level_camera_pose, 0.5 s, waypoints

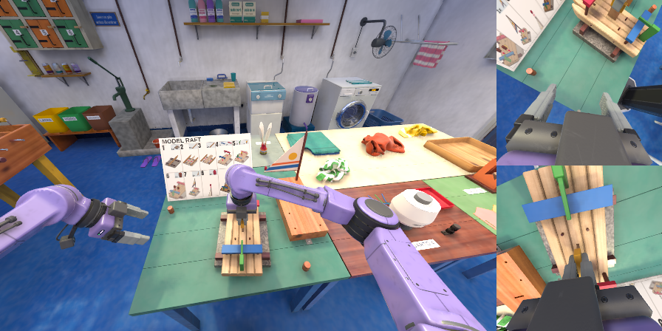R -21 534 338, 0 100 0, -100 0 -1, 10. L -327 470 275, 48 85 24, 46 0 -89, 85. Base. Head -2 39. Camera 655, 0 63 77, 100 0 0
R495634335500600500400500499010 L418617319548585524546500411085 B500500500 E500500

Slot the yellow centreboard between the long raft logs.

R495637335500600500400500499000
